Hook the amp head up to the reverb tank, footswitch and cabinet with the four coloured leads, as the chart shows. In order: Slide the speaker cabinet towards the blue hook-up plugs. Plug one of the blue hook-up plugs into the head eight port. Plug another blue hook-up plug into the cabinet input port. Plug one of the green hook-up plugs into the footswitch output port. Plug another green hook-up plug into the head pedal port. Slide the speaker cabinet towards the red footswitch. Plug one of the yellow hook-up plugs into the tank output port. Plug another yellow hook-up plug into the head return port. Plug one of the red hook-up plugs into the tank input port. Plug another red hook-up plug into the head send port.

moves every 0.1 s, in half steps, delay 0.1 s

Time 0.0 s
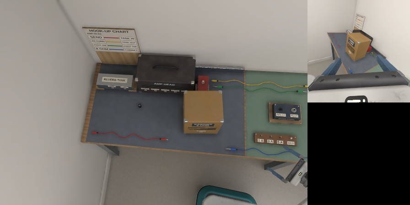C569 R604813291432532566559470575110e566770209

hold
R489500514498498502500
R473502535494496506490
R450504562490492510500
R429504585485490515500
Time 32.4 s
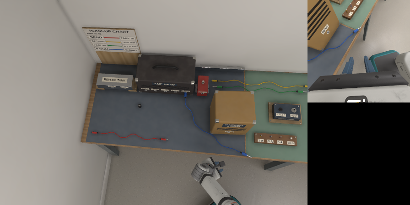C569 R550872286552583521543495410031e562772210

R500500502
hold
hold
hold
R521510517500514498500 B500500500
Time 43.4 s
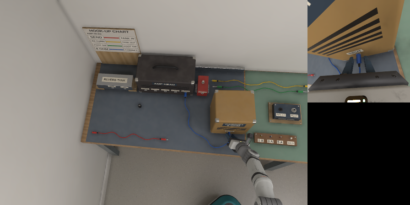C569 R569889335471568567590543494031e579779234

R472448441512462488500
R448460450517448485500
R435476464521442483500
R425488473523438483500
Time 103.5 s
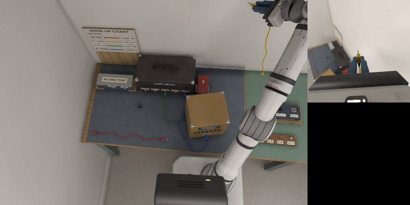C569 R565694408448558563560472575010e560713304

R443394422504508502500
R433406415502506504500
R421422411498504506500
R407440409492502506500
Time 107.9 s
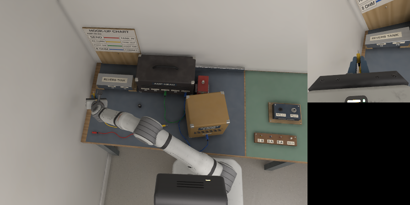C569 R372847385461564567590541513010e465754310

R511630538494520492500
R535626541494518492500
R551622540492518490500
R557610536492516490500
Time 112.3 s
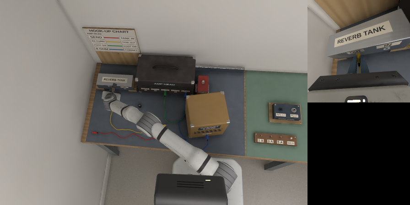C569 R387890413484573567595530490010e460797328

hold
R502498498
R502498498502502500500
hold
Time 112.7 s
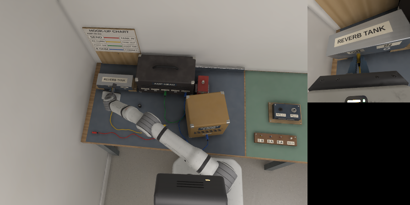C569 R387890413484572567595530491010e460797328

hold
hold
R502498498500500500521
hold
hold
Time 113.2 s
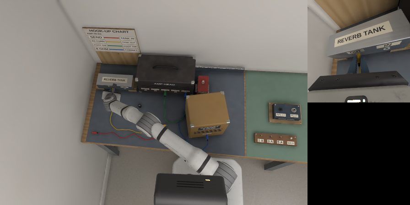C569 R387890413484572568595530491013e460797328

hold
hold
hold
R502490490
R505472472
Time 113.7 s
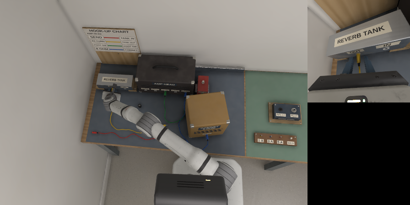C569 R387890413484572568595530491031e460796328

R520454447500508498500
R545450422498522492500
R571462407496536488500
R592482401495550484500
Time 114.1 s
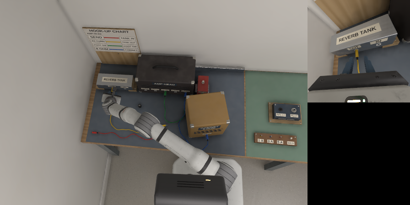C569 R391882404489572569595528485031e459783324

R604498400493560482500
R608506400493564482500
R606508404495564482500
R601508410497562482500
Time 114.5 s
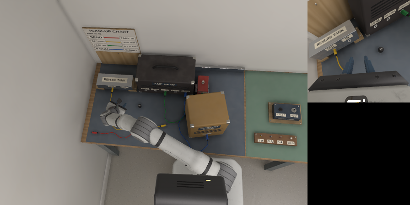C569 R410880384522574564585517451031e457773315

R585508423497552484500
R564508440496540488500
R539506461498526494500
R519504481498514496500
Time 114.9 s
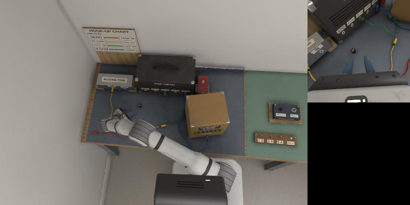C569 R427881369549571551565509424031e456772312

hold
R502500500
hold
B499500499
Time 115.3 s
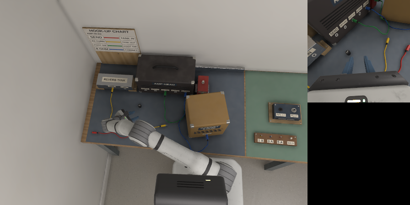C569 R430882367553570547560507420031e456772312

B493500493
B481500482
R500498498 B468501466
B458501453
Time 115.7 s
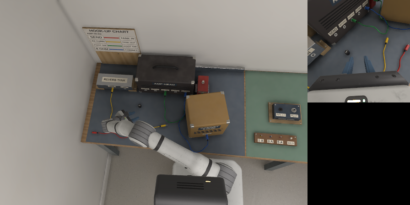C569 R430882365554570546559507420031e456772310

R502500500 B453501444
B452502437
B456502437
B465502444
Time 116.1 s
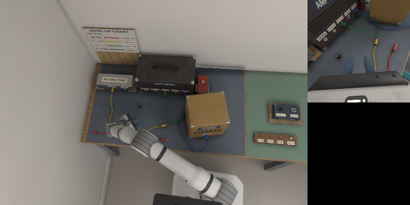C569 R439882357558570541552507415031e459772300

B478502458
R500500502
R498500502
R496500500
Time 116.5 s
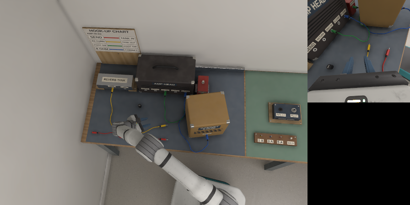C569 R449881355561570536544507411031e464772297

hold
hold
hold
hold
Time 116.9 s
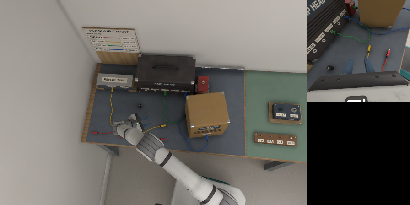C569 R450881356562570536544507410031e465772297

R518512497498506502500 B500500500
R538526493496514502500
R562542492492524504500
R572552491490530504500
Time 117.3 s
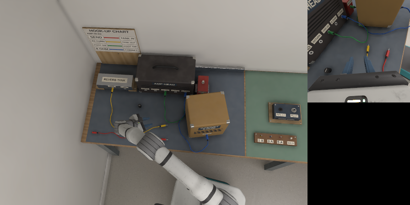C569 R453884355562571532540507409031e466773299

R572556489490532506500
R562554488490530506500
R544542492494520504500
R528530497
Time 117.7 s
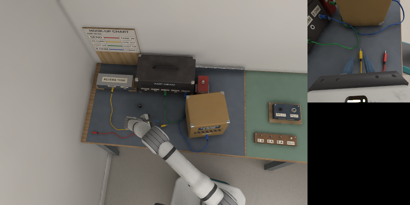C569 R466894353565575514520501402031e471777306

R514522499500502500500
R510520500500500500468
R506512502
hold
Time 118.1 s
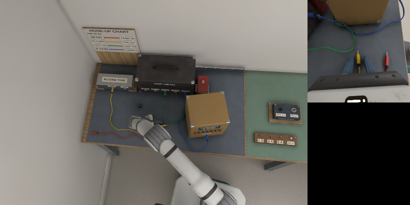C569 R471900353565575511516500401032e472780309

hold
hold
hold
hold
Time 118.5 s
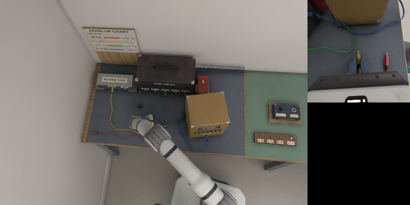C569 R471900353565575510516499401011e472780309

hold
R502478504
R502454506502496500500
R497438524502478500500
R492444544504456500500
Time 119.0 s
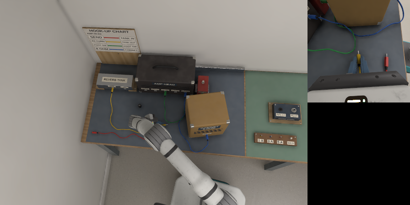C569 R471896354565575511517500401010e473777308

R486462562504440500500
R484478565504436500500
R482490565504434498500
R478494565502432498500
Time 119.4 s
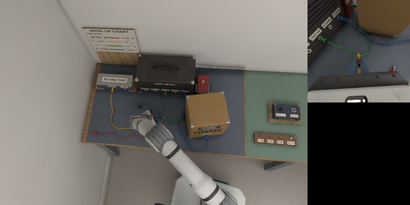C569 R469888364556575534550502413010e475768306

R476500565502432500500
R474502565500434500500
R472506563498434498500
R470506561498434498500
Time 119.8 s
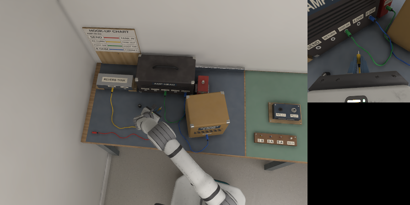C569 R464888377535574557583502445010e478766307

R470506555498440498500
R474506551498448498500
R482504547498466500500
R494502544
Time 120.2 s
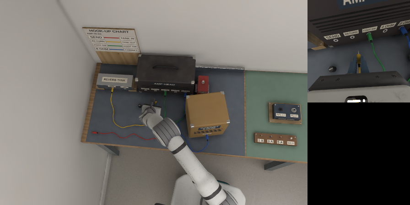C569 R458889389511575565599500483010e483766312

R501498528
R502498512502500500500
hold
hold
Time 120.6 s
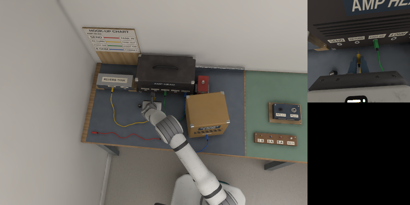C569 R457889395507576565599500490010e485768314

hold
R500500502
R502500506
R502500510
R502500512
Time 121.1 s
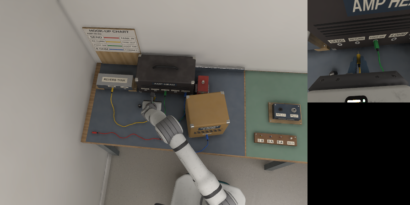C569 R457889395507575566599500490010e485768315

R502500512
R502500512
R502500512
R502500512
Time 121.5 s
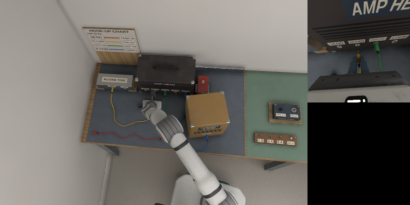C569 R457889398507575566599500490010e486770315

R502500512
R502498512500498500500
R502498512
R501498514
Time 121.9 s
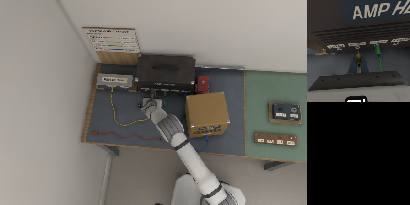C569 R458889400507575565600500490010e486771316

R501500514
R502500512
R502500510
R502498512
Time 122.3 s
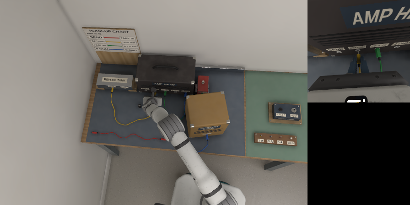C569 R458889403506575565600500490010e487772317

R501498514
R503498516
R503498516
R503498516
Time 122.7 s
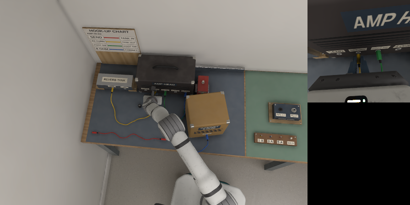C569 R458889405506576565600500491010e488773318

R505498518
R505500522
R505500526
R505500526
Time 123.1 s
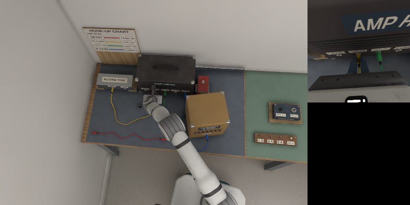C569 R458889406506576564600500491010e488773319

R500500502500500500500
R502500502502500500500
hold
hold
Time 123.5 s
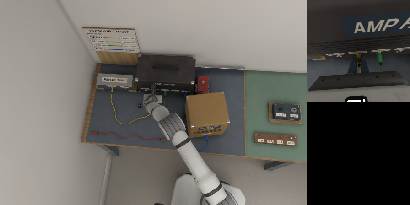C569 R458889406506576564600500491010e488773319

hold
hold
R502498500502502500500
R502498496
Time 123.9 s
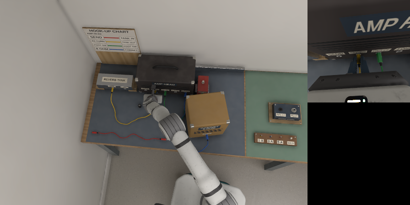C569 R458889406506576565600500491010e488773319

hold
hold
R500498498500500500500
hold
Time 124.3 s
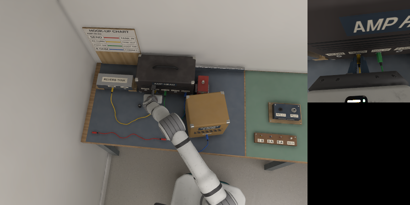C569 R458889406506576565600501491010e488773319

hold
hold
R500498498500500500521
hold
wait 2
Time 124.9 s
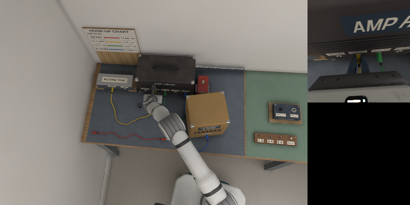C569 R458889406505576565600501491017e488773319

hold
hold
hold
R501484486500502498500
R497468470
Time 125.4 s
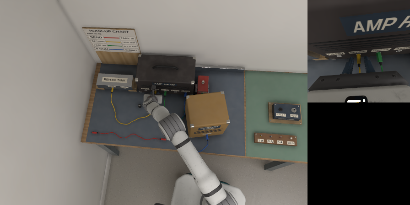C569 R458889406506576565600501491031e488773319

R474452447498490498500
R446452432496474496500
R415464425492460496500
R397480426490450494500
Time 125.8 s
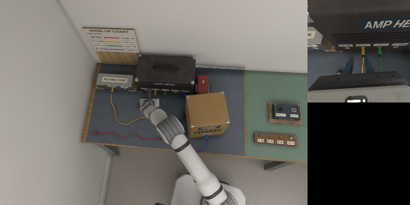C569 R451881395501577564600498501031e486764313

R384494432490444496500
R380502434492440498500
R380506434492440500500
R380508432492440500500
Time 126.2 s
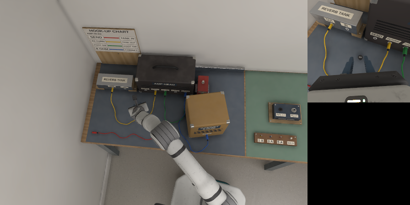C569 R429880381480581556592496539031e481760306

R380508432494440502500
R381510430496440504500
R386512430498440506500
R389512428498442508500
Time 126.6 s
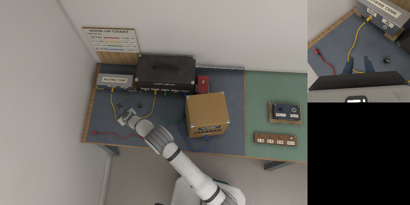C569 R405882367459582540569499572031e475762302

R393512428500442508500
R395514428502444510500
R402514430504446510500
R412512435504450510500
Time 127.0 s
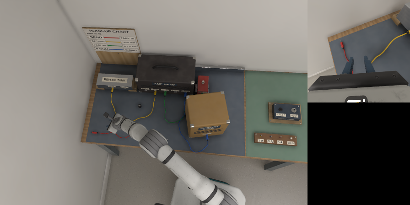C569 R384884352443579521536502593031e469769300

R430508447504460508500
R449506460504470508500
R471502479504484506500
hold
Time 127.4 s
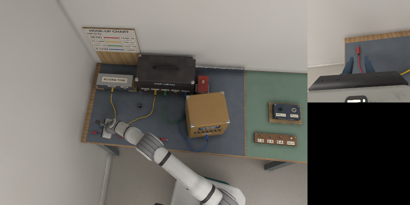C569 R372886342435576507511500599031e464776298

hold
hold
hold
R482518503
R466536507
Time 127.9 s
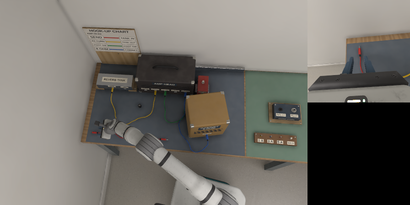C569 R371886342434575507510500599031e463777298

R454554508
R456552510500502500500
R466544507
R478532505500502500500
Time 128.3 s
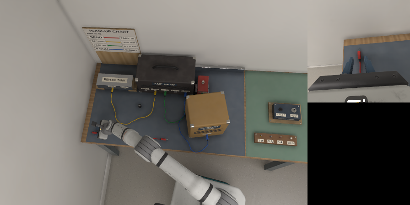C569 R363895343435575507510500599031e460791298

R486524503
R490518502500500500468
R494512500
hold
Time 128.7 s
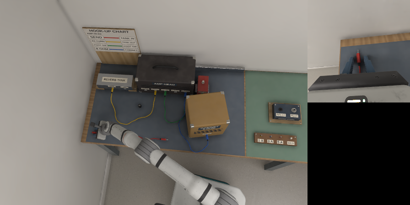C569 R360900344435575507511500599029e458799298

hold
hold
hold
hold
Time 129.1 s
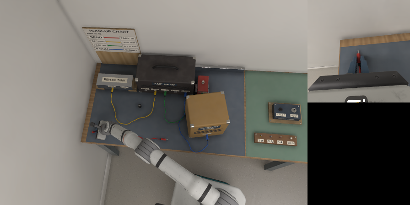C569 R359900344435575508511500599010e458799298

hold
R498478498
R502448500498504500500
R519416523496524502500
R542410544494546502500
R560420562492562504500
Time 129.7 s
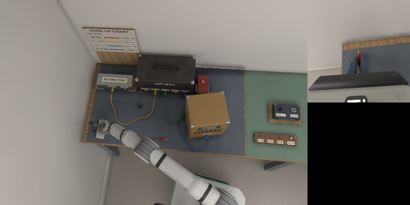C569 R360892345435575510517501599010e459791297

R570438569492566506500
R577458575494568506500
R581472579494570506500
R581488579494570508500
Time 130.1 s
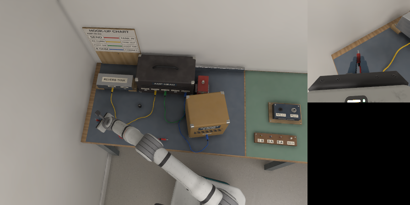C569 R373878359442574534557508582010e464774297

R579500579494568510500
R579514581494568510500
R577524581494568512500
R573536579493568514500
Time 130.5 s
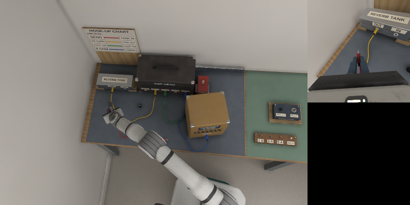C569 R389878375458573554587515547010e467772300

R569544579495566516500
R559546574497558516500
R548542566497548514500
R530526555498530508500
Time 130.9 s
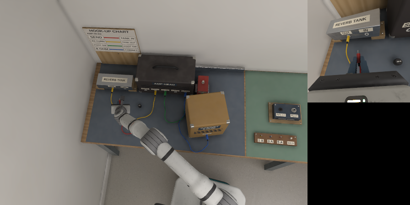C569 R403886390478572566596526504010e468782305

R514510543
R505500526
hold
hold
